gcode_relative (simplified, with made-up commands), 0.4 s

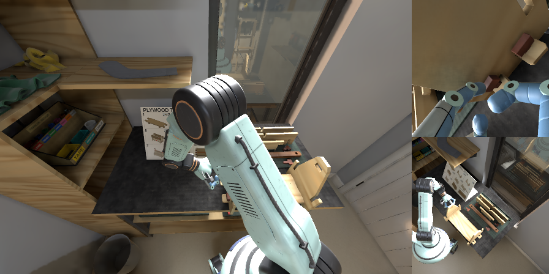R 330 -16 96, -27 -76 -59, 19 56 -81, 10, tips 0 0 147, 16 10 108, -17 10 108. Base. Camera 46 181 696, 65 -25 -72, -37 -93 0

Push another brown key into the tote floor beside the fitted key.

G91 G1 X-3.2 Y-8.7 Z-15.2 A0.0 B0.0 C0.0 S9.2
